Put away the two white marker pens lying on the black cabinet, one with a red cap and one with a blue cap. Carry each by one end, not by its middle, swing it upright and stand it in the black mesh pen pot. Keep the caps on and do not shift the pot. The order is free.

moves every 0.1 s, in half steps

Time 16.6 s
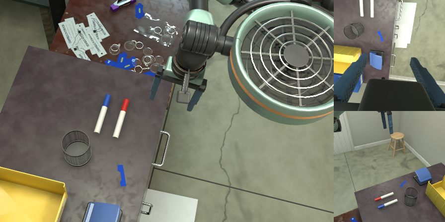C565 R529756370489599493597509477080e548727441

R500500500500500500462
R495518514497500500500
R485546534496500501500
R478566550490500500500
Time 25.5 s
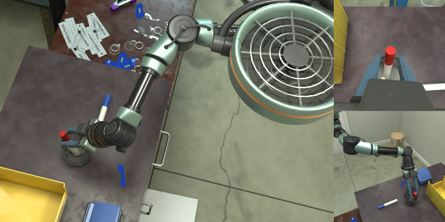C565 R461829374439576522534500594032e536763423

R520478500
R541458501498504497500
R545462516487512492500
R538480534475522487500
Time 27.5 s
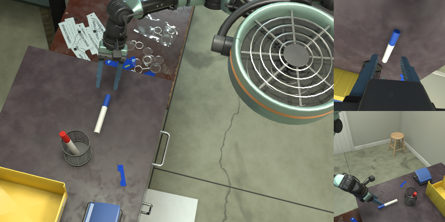C565 R487837420487585448599510493042e567789477

R509544521474526485500
R504544509483516491500
R502530503491508494500
hold
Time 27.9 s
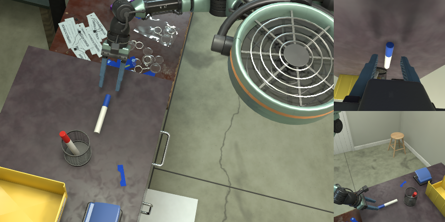C565 R489846423486577438598500478042e572797477

hold
hold
R498516487
R492532473
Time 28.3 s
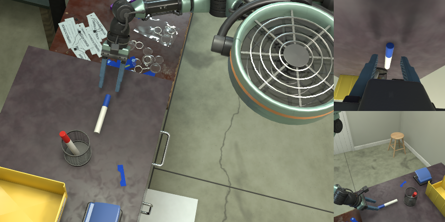C565 R489847422486577438597500478042e571797476

R493536470
R493532475501500502492
R495526481
R498518487500500500500
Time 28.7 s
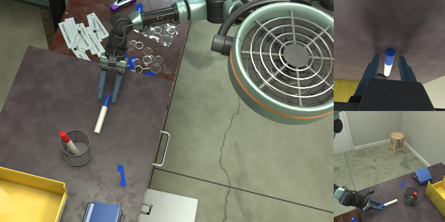C565 R487854416486577438598500478034e570800473

R500508493
R500502497
R500500500
R500500500500500500478
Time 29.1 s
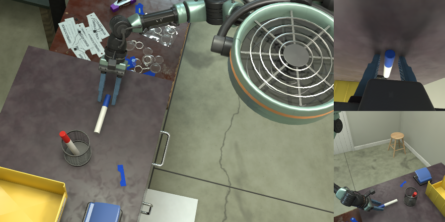C565 R487855415486577438598500478034e569800472

hold
hold
hold
hold
R500500500500500500492
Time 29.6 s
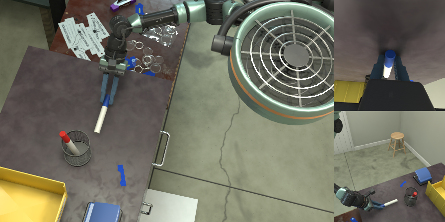C565 R487855415486577438598500478017e569800472

hold
hold
R500472500501498502500
R499444498505496504500
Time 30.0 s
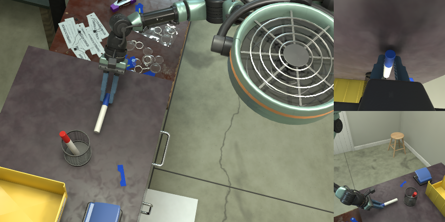C565 R487851415486578439598501479017e569799473

R498434494514488509500e487468512
R497438490525478516500
R496440485533472520500
R495440484535468523500
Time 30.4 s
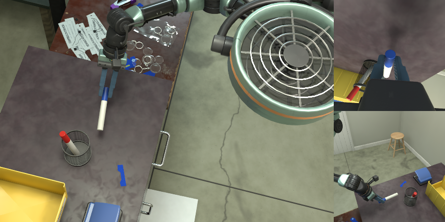C565 R486837413484587453599516498017e565790475

R495442481535468523500
R494444479535468523500
R493444475537468525500
R491444472537468525500
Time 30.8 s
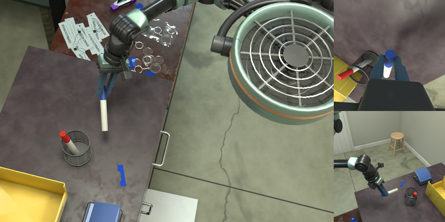C565 R485825408476594474591531529017e558777474

R490446470535468523500
R489448468535468523500
R489450466537468525500
R488452464537470525500
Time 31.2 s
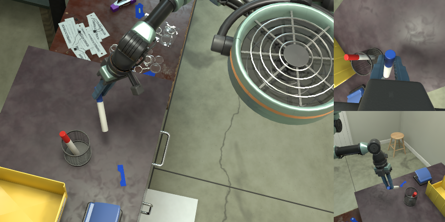C565 R482813400463592493574534558017e551763467

R488454461537470525500
R486456458537468525500
R483460455537468522500
R484464452537468522500e478466449
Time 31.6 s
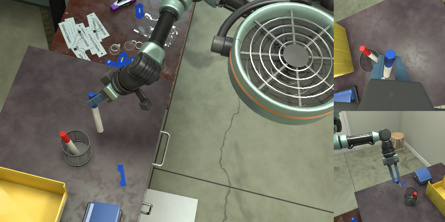C565 R479804391446584507551525582017e545752457

R484468449537468525500e480470445
R483472448537468525500e483472445
R482480446534470525500
R482490446531472521500
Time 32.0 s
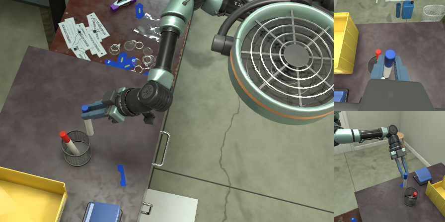C565 R475799379429569514526508596017e541747444

R482502446524478515500
R485512451514488509500
R491510472506494505500
R498504491
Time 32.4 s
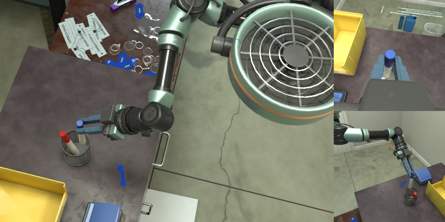C565 R473800371424563514517499598017e539746434

hold
R501500502
hold
R498504501
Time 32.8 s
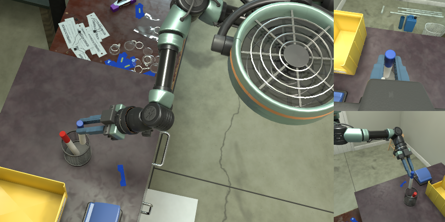C565 R473800371424563514517500598017e539746434

R497516512
R495534524
R496558518
R498576507
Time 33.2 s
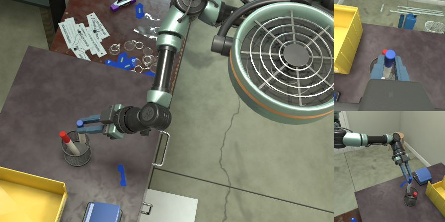C565 R472810375424563514518500598017e539750437

R499576498
R499568498
R500556500
R501546502
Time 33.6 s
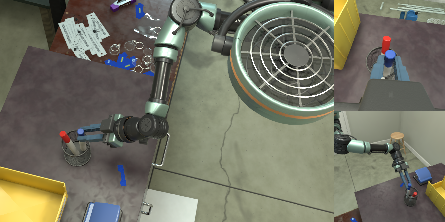C565 R472824374424563514518500598017e537758435

R500536500e499526498
R500524500
R500512500
hold
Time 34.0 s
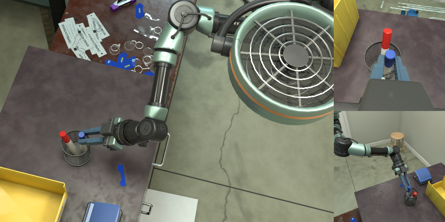C565 R472829374424563514517500598017e537762434

hold
R501500502500500500515
hold
R500500500
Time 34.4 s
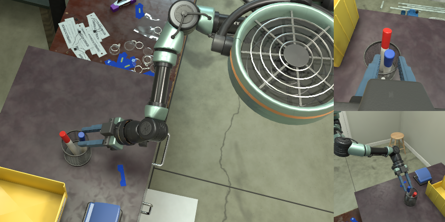C565 R472829374424563514517500598032e537762434

hold
R504496499
R520478497
R540456493
R548430491
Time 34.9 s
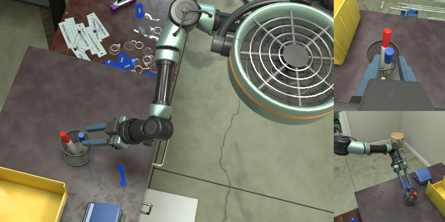C565 R476824374424563513517500598032e537759435

R550414490500500500528
R544410492
R534414495e508458504
R522426496
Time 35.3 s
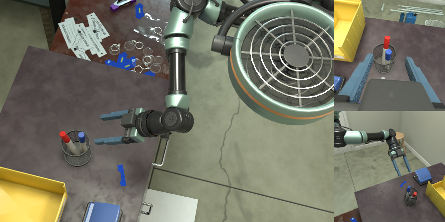C565 R486805372424563513517500599060e539748437

R515442496
R507466500
hold
hold
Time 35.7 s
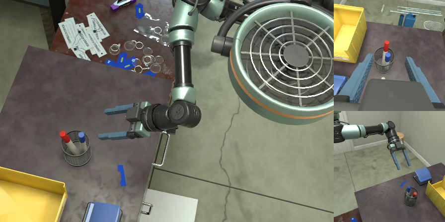C565 R488797372424563513517500598060e540744437

hold
R499500498
hold
hold
hold
